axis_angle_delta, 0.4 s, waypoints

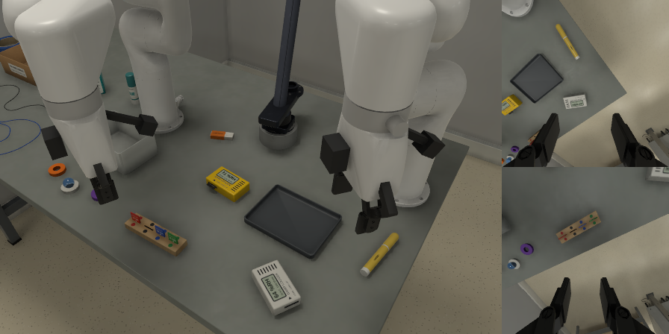R 480 -126 208, 0 0 -100, 59 81 0, 41. L 399 271 253, -1 0 -100, 76 65 -1, 70. Camera 826 313 679, -68 -32 -66, -42 91 -1

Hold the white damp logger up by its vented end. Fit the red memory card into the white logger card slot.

right position: -5.3 -2.2 -4.6; rotation: 0.00 0.00 -1.00 43.1; gripper: 1.6
left position: 0.6 -8.0 -7.8; rotation: -0.01 -0.01 -1.00 51.8
